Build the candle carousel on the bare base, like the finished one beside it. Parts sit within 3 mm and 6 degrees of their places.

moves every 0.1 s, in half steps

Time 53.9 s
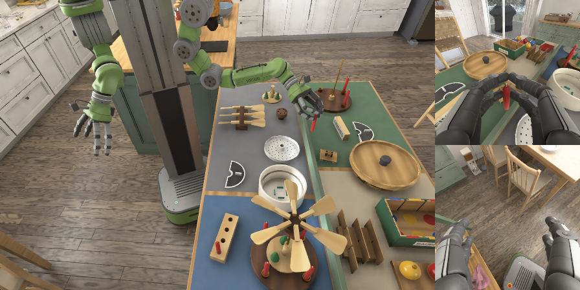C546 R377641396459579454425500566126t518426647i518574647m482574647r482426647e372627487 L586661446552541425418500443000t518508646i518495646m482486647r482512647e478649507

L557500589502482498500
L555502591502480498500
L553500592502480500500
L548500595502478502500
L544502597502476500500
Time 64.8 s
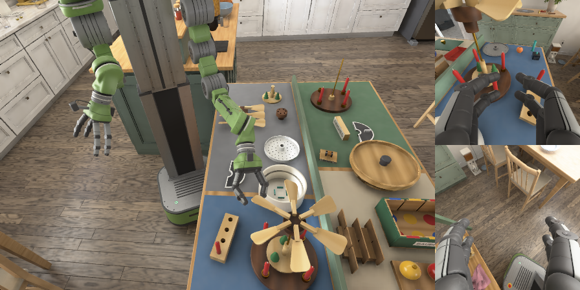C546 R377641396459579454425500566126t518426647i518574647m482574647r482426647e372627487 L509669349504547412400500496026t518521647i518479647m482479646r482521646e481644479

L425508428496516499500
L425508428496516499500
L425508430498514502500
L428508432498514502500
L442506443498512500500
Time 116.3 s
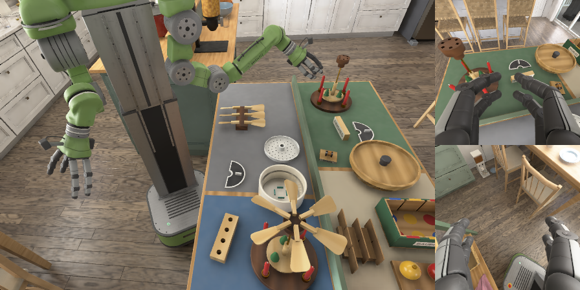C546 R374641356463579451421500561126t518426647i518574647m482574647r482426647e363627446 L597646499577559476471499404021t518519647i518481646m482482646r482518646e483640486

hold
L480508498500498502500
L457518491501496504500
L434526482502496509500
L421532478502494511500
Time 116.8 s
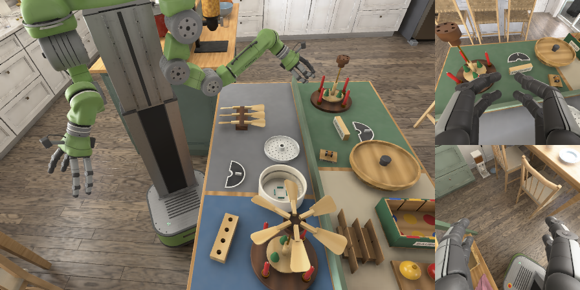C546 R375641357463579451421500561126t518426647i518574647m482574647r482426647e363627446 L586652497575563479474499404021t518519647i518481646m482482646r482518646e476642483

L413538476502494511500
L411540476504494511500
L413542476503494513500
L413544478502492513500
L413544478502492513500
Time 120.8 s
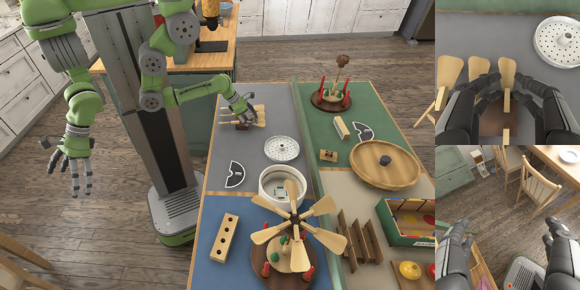C546 R374641357463579451421500561126t518426647i518574647m482574647r482426647e363627446 L525697480556583495492500400021t518519647i518481646m482482646r482518646e415644465

hold
L500500502
hold
Lt500497500i500502500m500502500r500498500
Lt500495500i500504500m500504500r500496500
Lt500495500m500504500
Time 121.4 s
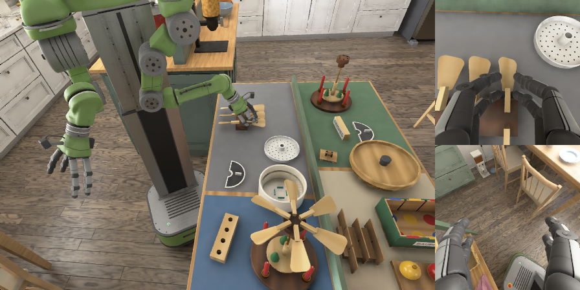C546 R374641357463579451421500561126t518426647i518574647m482574647r482426647e363627446 L525697481556583495492500400017t518516647i518483646m482483646r482517646e415644465

Lt500495500i500504500m500504500r500496500
Lt500495500i500504500m500504500r500496500
Lt500495500i500504500m500504500r500496500
Lt500495500i500504500m500504500r500496500
Lt500495500i500504500m500505500r500501500
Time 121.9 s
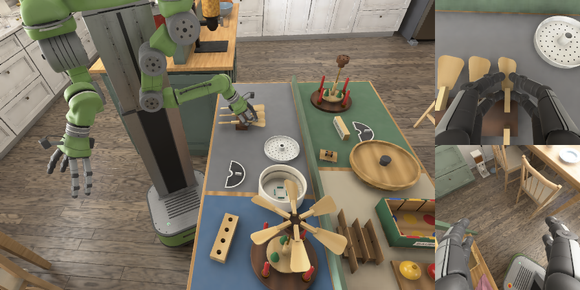C546 R374641357463579451421500561126t518426647i518574647m482574647r482426647e363627446 L524697481556583495492500400003t518508647i518489646m482488647r482512647e415644465

Lt500496500i500504500m500499500r500501500
Li500504500m500499500
Li500505500r500499500
Lt500498499i500502499m500503499r500497499
Lt500495498i500505498m500507498r500494498
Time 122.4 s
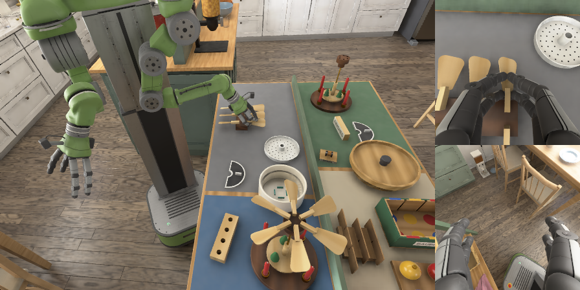C546 R374641357463579451421500561126t518426647i518574647m482574647r482426647e363627446 L525697481556583495492500400000t518506647i518492647m482488647r482513647e415644465

Lr500494498
Li500505498m500506498
L500496500
L500480500
L502460500
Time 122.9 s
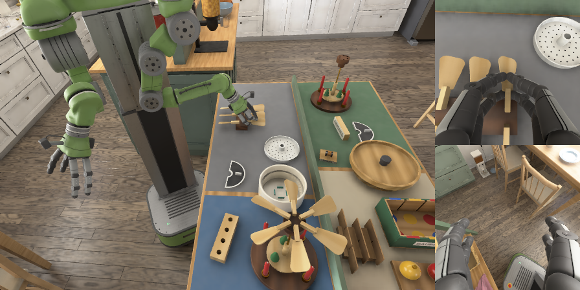C546 R374641357463579451421500561126t518426647i518574647m482574647r482426647e363627446 L524695481556583495492500400000t518504647i518492647m482490647r482512647e415644465

L502440502
L504428503
L527424510500496500500
L552426517t500497498i500504498
Re500498500 L573440523498494498500e595536524
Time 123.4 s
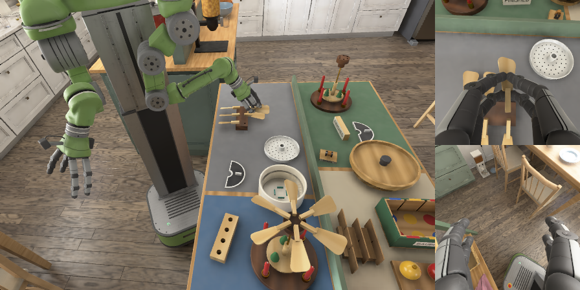C546 R374641357463579451421500561126t518426647i518574647m482574647r482426647e363627446 L530676482556583497493500400000t518504647i518492647m482490647r482512647e423646467

L586450528499492496500
L588454528500492498500
L588454528500494498500t500497499
L586456530501494496500
L585454532499492494500
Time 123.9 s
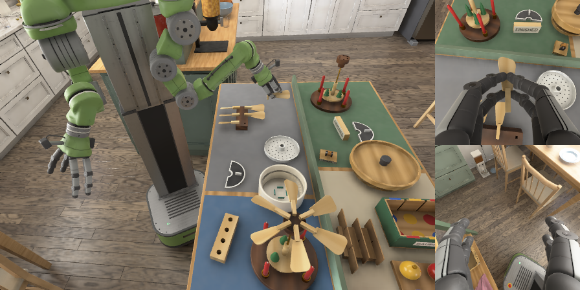C546 R374641357463579451421500561126t518426647i518574647m482574647r482426647e363626447 L554663491559581500500500400000t518505646i518492646m482490647r482512647e453651474

L585456532499492494500
Re500498500 L587458532501494494500e597492524
L587458534501494494500t500498498e593486525
L587460536501494494500e587478524
L585460536501494494500e585474523
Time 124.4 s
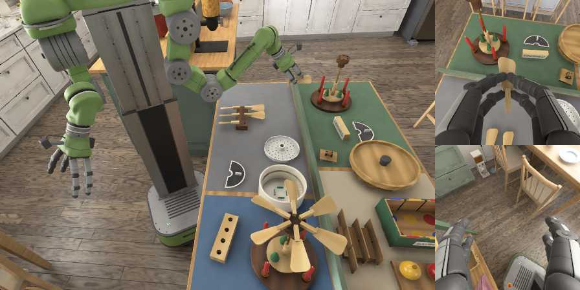C546 R374641357463579451421500561126t518426647i518574647m482574647r482426647e363626447 L579652500562578504506500400000t518505646i518492646m482490647r482512647e479647481

L585460536501494494500t500497499i500503498e583472523
L585460536501496494500e579468524
L585460536501496494500e575464523
L587462536501494494500e573462521
L587464536501494494500e571460521
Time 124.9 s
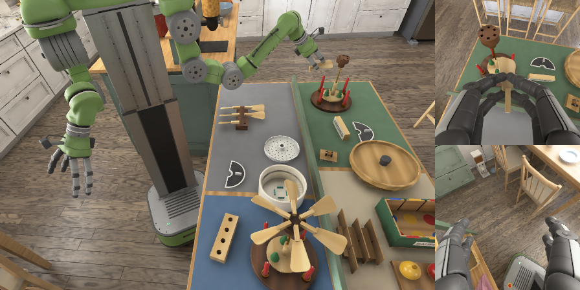C546 R375641357463579451421500561126t518426647i518574647m482574647r482426647e363626447 L603641510565576507511500401000t518505646i518492646m482490647r482512647e501637488

L587464536501494494500e569456520
L587466536501494494500e567450520
L587470536501494494500t500498499e563446519
L587470536501492496500e563440519
Re500500500 L588470538501492496500e565436519
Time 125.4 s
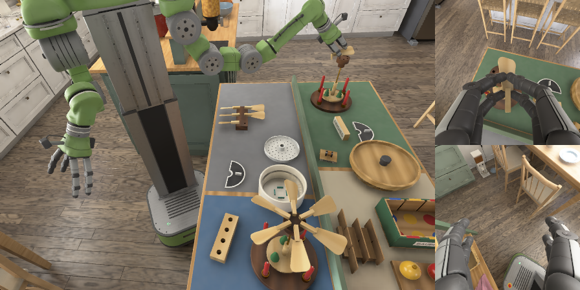C546 R375641357463579451421500561126t518426647i518574647m482574647r482426647e363626447 L628632520566574511517500401000t518505646i518492646m482490647r482512647e521621494

L587472536503494495500
L583480535503494495500
L571490531501494496500
L541512519501496496500
L511534506
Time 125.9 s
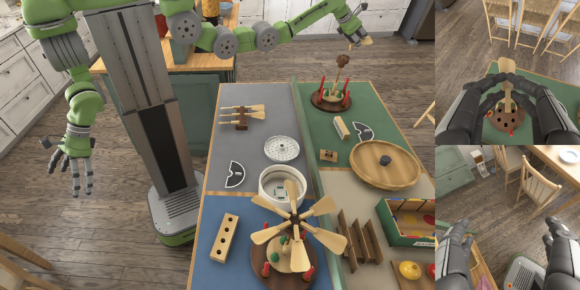C546 R375641357463579451421500561126t518426647i518574647m482574647r482426647e363626447 L648628529567573515522500402000t518505646i518492646m482490647r482512647e534603498

L498536502
L496518499
L496510501
hold
hold
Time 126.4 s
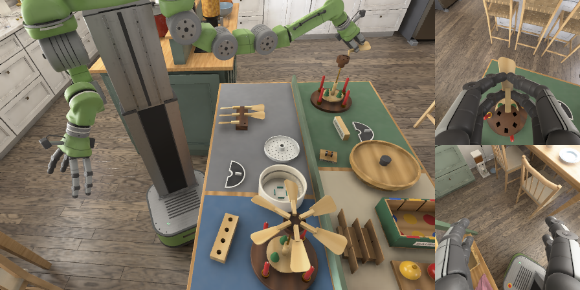C546 R374641357463579451421500561126t518426647i518574647m482574647r482426647e363626447 L648634529568572516522501402000t518505646i518492646m482490647r482512647e533606498

hold
hold
L496498499
L494496499
hold
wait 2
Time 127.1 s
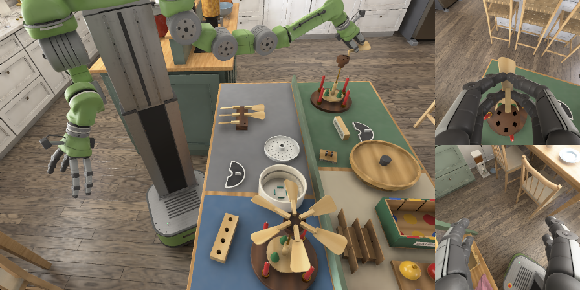C546 R375641357463579451421500561126t518426647i518574647m482574647r482426647e363626447 L648634529568572516522500402000t518505646i518492646m482490647r482512647e533606498

L494500499
L494502499
L494504499
L496506501
L496508501
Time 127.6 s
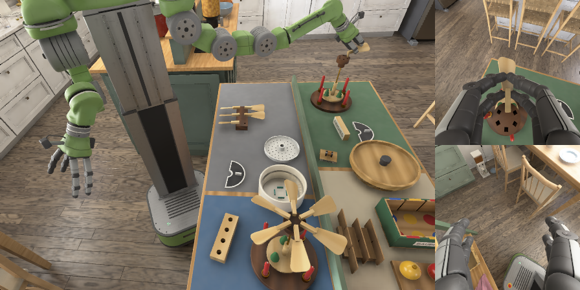C546 R375641357463579451421500561126t518426647i518574647m482574647r482426647e363626447 L648636529568572516522501402000t518505646i518492646m482490647r482512647e533607498

L498506502
L498504500
hold
hold
hold
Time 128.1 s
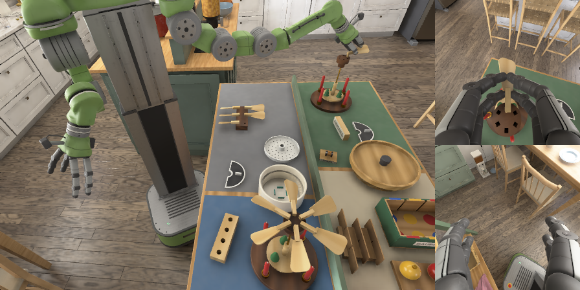C546 R375641357463579451421500561126t518426647i518574647m482574647r482426647e363626447 L648637529568572516522501402000t518505646i518492646m482490647r482512647e533608498

L498504502
L498510502
L498514500
L496514499
L496508499
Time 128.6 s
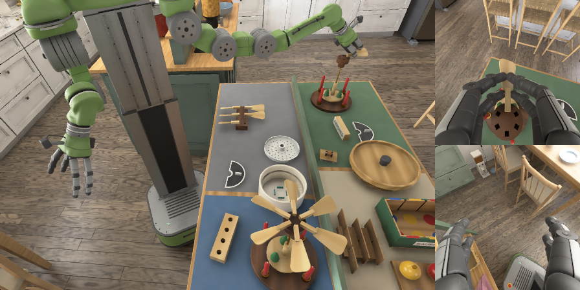C546 R375641357463579451421500561126t518426647i518574647m482574647r482426647e363626447 L648640529568572516522500402000t518505646i518492646m482490647r482512647e532609498

hold
hold
hold
Lt500501500i500501500m500503499r500497499
Lt500508500i500495500m500498499r500501499
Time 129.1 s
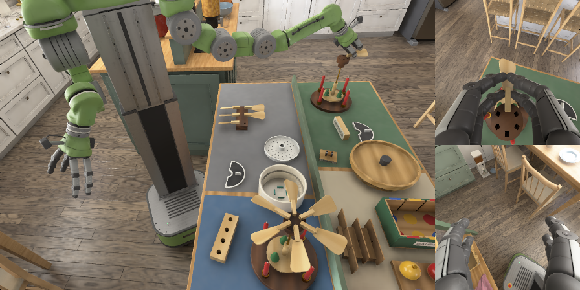C546 R375641357463579451421500561126t518426647i518574647m482574647r482426647e363626447 L648640529568572516522501402000t518506646i518491646m482489647r482513647e532609498

Lt500511501i500492501m500495500r500503500
Li500492501m500495500r500503500
Lt500505500
L498494502i500498500
L498476502
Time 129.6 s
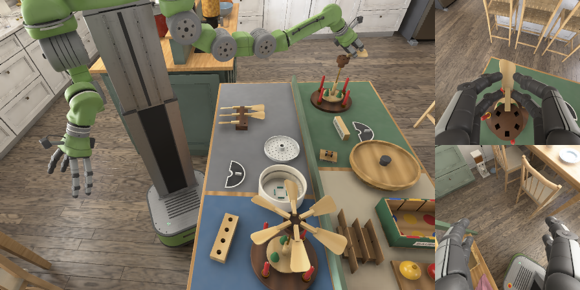C546 R375641357463579451421500561126t518426647i518574647m482574647r482426647e363626447 L648640529567572516522501402017t518516646i518484647m482484647r482516647e532609498

L494456499t500499500i500501500
L479450494500502500500
L457456489500506502500
L430472484499510506500
L409486477498512508500
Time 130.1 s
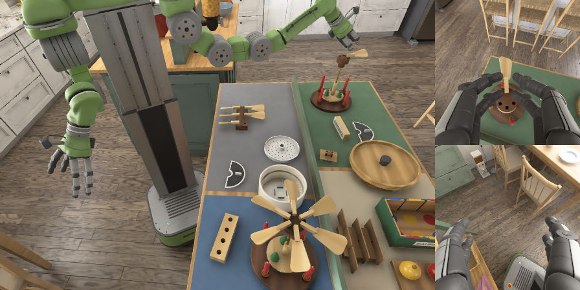C546 R375641357463579451421500561126t518426647i518574647m482574647r482426647e363626447 L637630526567574512517501401015t518515646i518484647m482484647r482516647e528612497

L400496469498516508500
L401502465498518510500
Re500498500 L404508462500520512500e455542493
L406512458500522512500
L411522457498520510500
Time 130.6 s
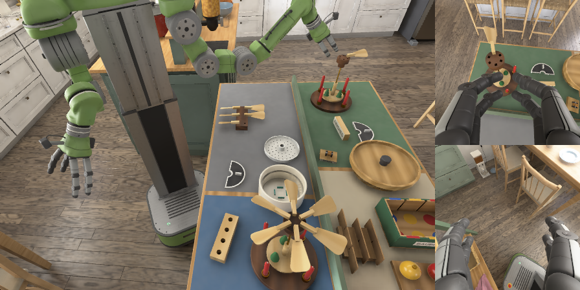C546 R375641357463579451421500561126t518426647i518574647m482574647r482426647e363626447 L611631515562579501499501400015t518515646i518484647m482484647r482516647e514625494

L413536456498516508500
L421550459500508502500
L424562464498502498500
L429570467497496493500
L437570471500492492500
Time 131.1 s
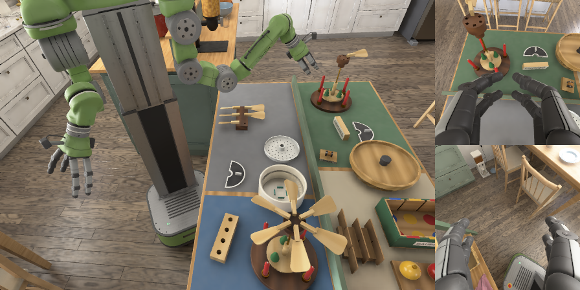C546 R374641357463579451421500561126t518426647i518574647m482574647r482426647e363626447 L590647505564577499497501400015t518515646i518484647m482484647r482516647e493641487

L449558477499492494500
L465542483499496496500
L478526489499498496500
L487514495
L494506499
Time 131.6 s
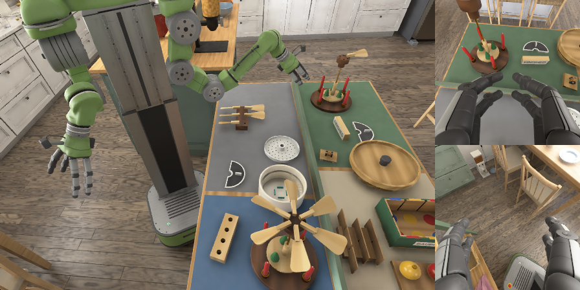C546 R374641357463579451421500561126t518426647i518574647m482574647r482426647e363626447 L584656501567574500500501400015t518515646i518484647m482484647r482516647e478648482

L496504499
hold
hold
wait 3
L500498502
hold
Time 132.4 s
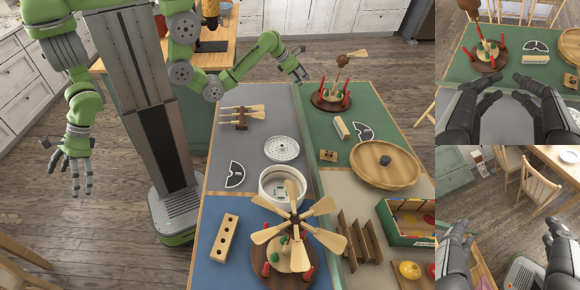C546 R374641357463579451421500561126t518426647i518574647m482574647r482426647e363626447 L584656501567574500500501400015t518515646i518484647m482484647r482516647e478648482

hold
L498500500
hold
B500499501
B499490511
B498477527
B497466540
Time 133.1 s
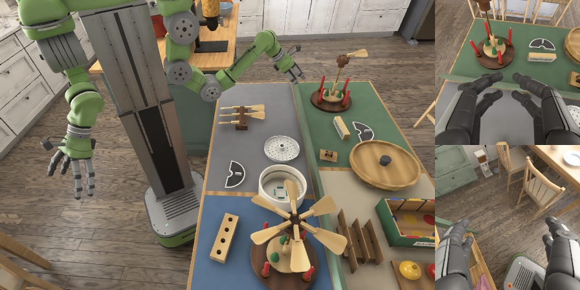C546 R377640354465578449417500556126t518426647i518574647m482574647r482426647e360626444 L577657509566575504505500400015t518515646i518484647m482484647r482516647e473649483

B497465540
B497474528
B499489512
L515510505500498502500
hold
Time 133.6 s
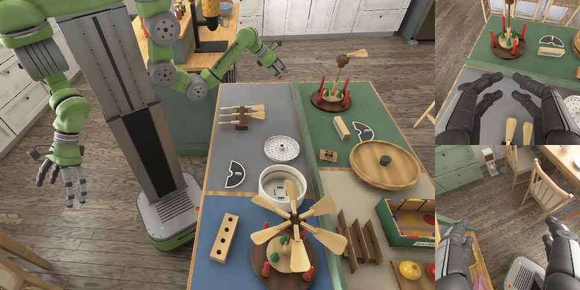C546 R373641348470579447414501550126t518426647i518574647m482574647r482426647e352626436 L563655517566574509513501401015t518515646i518484647m482484647r482516647e462648485

hold
hold
hold
hold
hold
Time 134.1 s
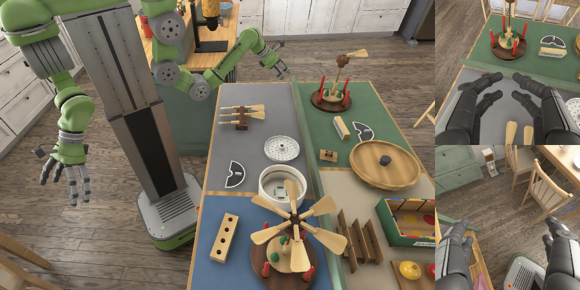C546 R374641348469579447414500551126t518426647i518574647m482574647r482426647e353626437 L564655517566574509513501401015t518515646i518484647m482484647r482516647e462649485

hold
hold
L486512491500502500500
L460518477500504500500
L436522464500506500500
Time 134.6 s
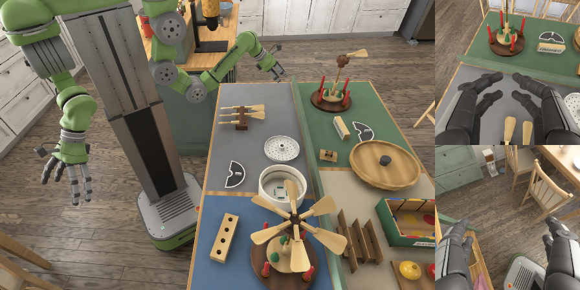C546 R376640349469579447414500550126t518426647i518574647m482574647r482426647e353626437 L559659514566575508511501401015t518515646i518484647m482484647r482516647e458650483

L421526457500508502500
L415530454500508502500
L417534455500508502500
L420538453500510502500
L420538453498510502500
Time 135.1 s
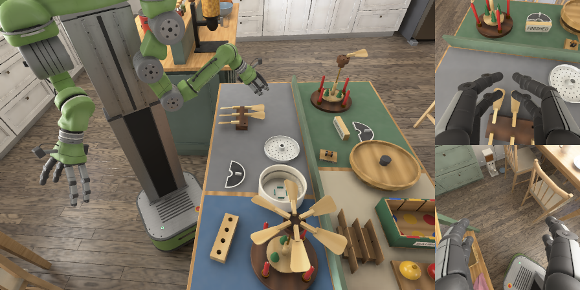C546 R375641349469579447414500550126t518426647i518574647m482574647r482426647e353626437 L536668501566575502503501400015t518515646i518484647m482484647r482516647e433651472

L417538455498508502500
R498500500 L417536455500508502500
L416536452500510502500
L418536453500510502500
L421538455500508502500
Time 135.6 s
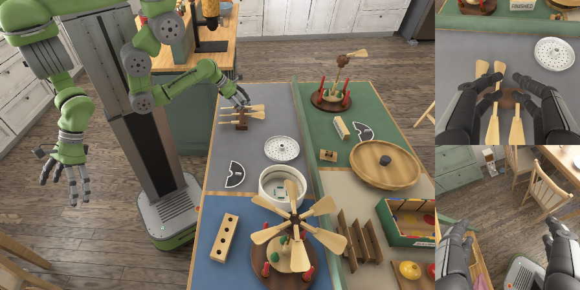C546 R374641348469579447414500550126t518426647i518574647m482574647r482426647e353626437 L514678488565576497495500400015t518515646i518484647m482484647r482516647e406643461

L431540459500508502500e422462470
Re500500500 L452542474e449480479
L474540487e474492489
L491530494e491496496
L498518498e498502498
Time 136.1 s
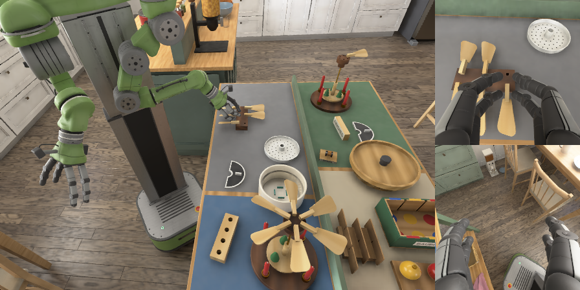C546 R374641348469579447414500550126t518426647i518574647m482574647r482426647e353627436 L504688482564577495492500400015t518515646i518484647m482484647r482516647e393638456

L500508500500502502500
L500504500
L500502500500500500500
hold
hold
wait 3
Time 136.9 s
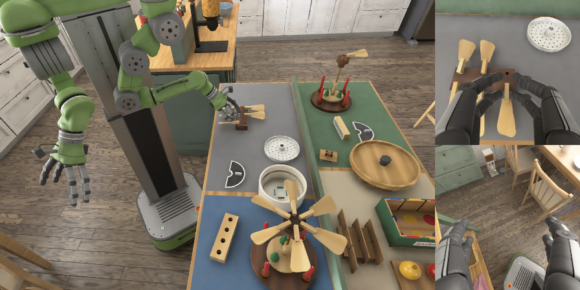C546 R375641348469579447414500550126t518426647i518574647m482574647r482426647e353627436 L504688482564577494491500400015t518515646i518484647m482484647r482516647e393638456

L502502502
hold
hold
L502500500
hold
L502502502t500503500i500497500m500497500r500503500
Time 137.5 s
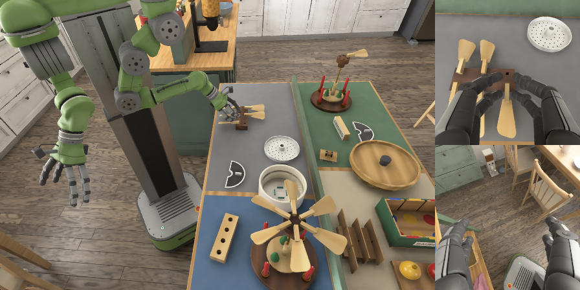C546 R375641348469579447414500550126t518426647i518574647m482574647r482426647e353627436 L504689482564577494491500400015t518515646i518484647m482484647r482516647e393638456

L502516502
L502530500m500498500
L502530500498500498500
L500522502
L500516500
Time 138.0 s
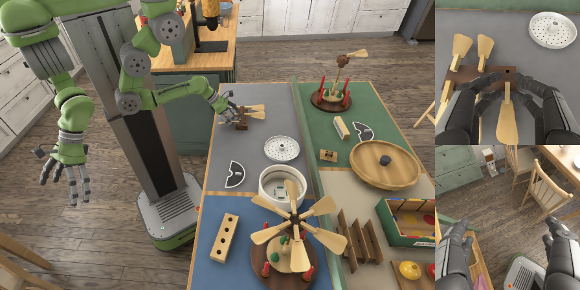C546 R375641348469579447414500550126t518426647i518574647m482574647r482426647e353627436 L505695482564576494491500400021t518518646i518482647m482482647r482518647e394639455

L500510500
hold
L502502502
hold
hold
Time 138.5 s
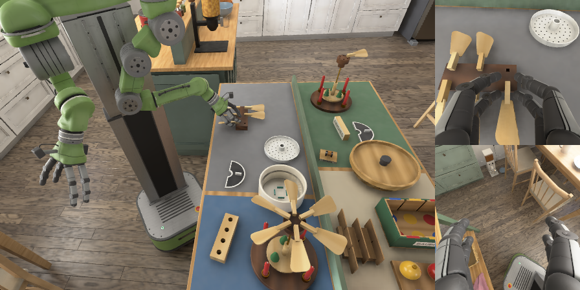C546 R375641348469579447414500550126t518426647i518574647m482574647r482426647e353627436 L505696482564576494491500400021t518518646i518482647m482482647r482519647e394639455

L500500500
hold
Lt500498500i500503500m500503500r500497500
Lt500495500i500505500m500505500r500495500
Li500505500m500505500r500495500
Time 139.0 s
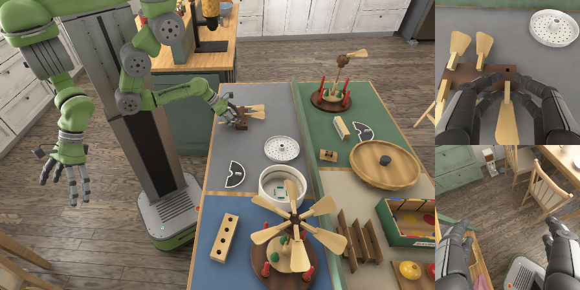C546 R375641348469579447414500550126t518426647i518574647m482574647r482426647e353627436 L505696482564576494491500400014t518515646i518485647m482485647r482515647e394639456

Lt500495500i500505500m500505500r500495500
Lt500495500i500505500m500505500r500495500
Lt500495500i500505500m500505500r500495500
Lt500495500i500506500m500501500r500499500
Lt500495500i500506499
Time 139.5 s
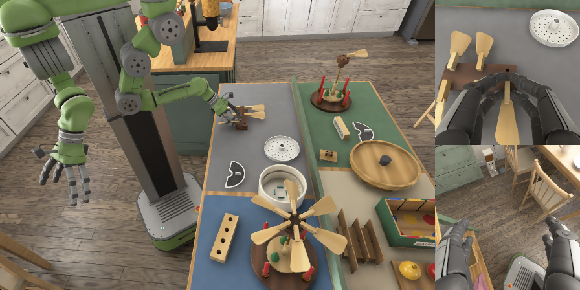C546 R374641348469579447414500550126t518426647i518574647m482574647r482426647e353627436 L505696482564576494491500400000t518507646i518492647m482488647r482512647e394639456

Lt500499500i500501499m500503499r500497499
Lt500498498i500505497m500509497r500492497
Lt500495497i500510495m500514495r500487495
Lt500494497i500511495m500514494r500486494
Lt500499500i500503499m500506498r500493498
L500496502
L500480502
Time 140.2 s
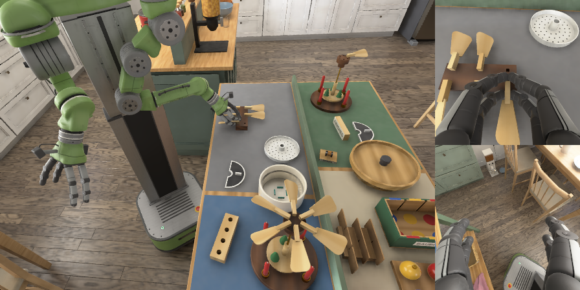C546 R375641348469579447414500550126t518426647i518574647m482574647r482426647e353627436 L505695482564576494491500400000t518507646i518494646m482489647r482511647e394639455

L500462500t500498499m500507497r500493497
L502442500
L507428504
L530426512500496502500
L557432522499494504500
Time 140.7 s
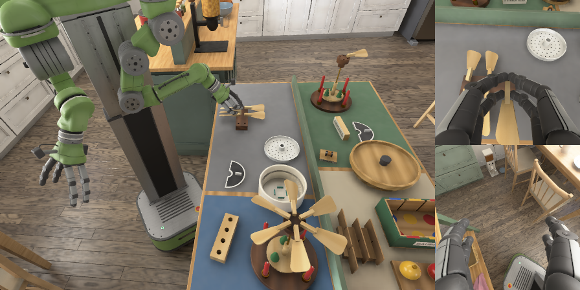C546 R374641348469579447414500550126t518426647i518574647m482574647r482426647e353627436 L509678484564577495493499400000t518507646i518494646m482489647r482511647e396639458

L578444530501494504500
L587452534501494504500e616552552
L591456535499492506500e625544548
L589456534499492506500e628528544
L585454534499494504500
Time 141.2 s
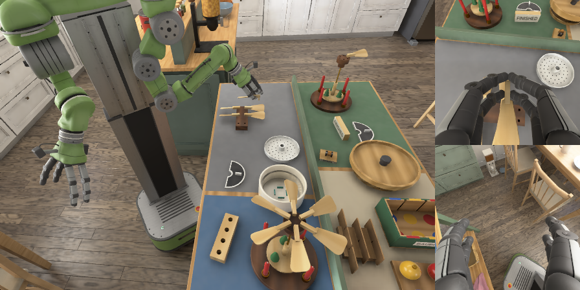C546 R375641348469579447414500550126t518426647i518574647m482574647r482426647e353626436 L533665493561580499500499400000t518507646i518494646m482489647r482511647e427651472

L583452531499494504500
L584448529502492502500
L582446529502492502500
L580444529500494502500
L580442529500494502500
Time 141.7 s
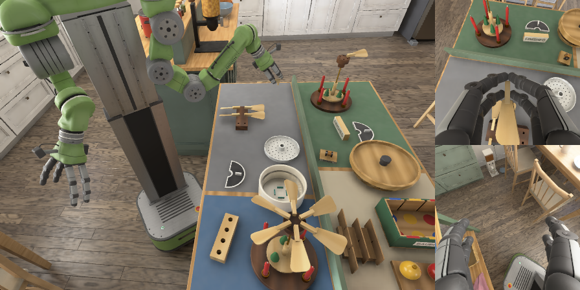C546 R375641348469579447414500550126t518426647i518574647m482574647r482426647e353626436 L556651502558582503506499400000t518507646i518494646m482489647r482511647e458647481

L580442527500494502500
L580444527500494502500
L580444529500494502500
L582444529500494502500e591450525
L584450527500494500500e589450522
